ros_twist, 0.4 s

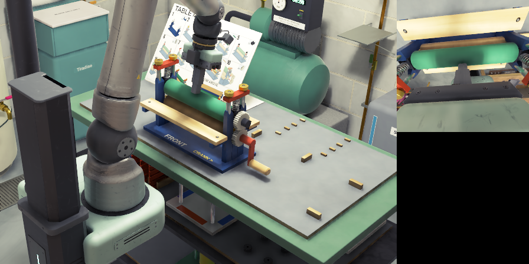R 408 100 189, -21 0 -98, 0 -100 0, 0. Base. Camera -645 -963 904, 62 61 -50, 71 -70 2

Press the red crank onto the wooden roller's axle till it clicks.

twist: {linear: {x: 0.006, y: 0.000, z: 0.002}, angular: {x: 0.00, y: 0.00, z: 0.00}}
gripper: {position: 0.000}
cmd_vel: {linear: {x: 0.000, y: 0.000}, angular: {z: 0.000}}
